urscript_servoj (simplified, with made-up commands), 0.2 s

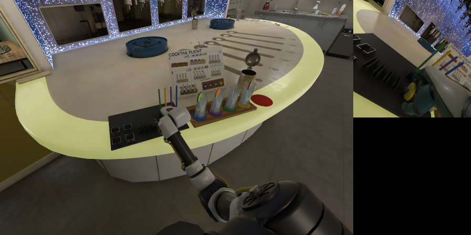R joints 17 14 102 1 -68 16, 563 -339 48, 25 -6 -97, 94 -23 26, 41, tips 15 8 124, 15 85 125, 7 43 74, -10 40 66, -22 39 59. Torso joints 405. Base. Head -35 41. Camera 64 -53 595, 60 -43 -67, -58 -81 0
servoj([0.3052, 0.2484, 1.7731, 0.0175, -1.1845, 0.2794])
rq_move(146)
set_thumb([0.015, 0.008, 0.124])
set_index([0.015, 0.085, 0.125])
set_middle([0.007, 0.043, 0.074])
set_ring([-0.010, 0.040, 0.066])
set_little([-0.022, 0.039, 0.059])
set_torso([0.405])
set_base([0.000, 0.000, 0.0000])
set_head([-0.6194, 0.7222])

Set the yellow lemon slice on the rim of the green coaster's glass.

servoj([0.3054, 0.2485, 1.7732, 0.0165, -1.1838, 0.2796])
set_index([0.015, 0.086, 0.126])
set_middle([0.007, 0.044, 0.073])
set_little([-0.021, 0.039, 0.059])
set_base([0.000, 0.000, 0.0002])
set_head([-0.6174, 0.7217])
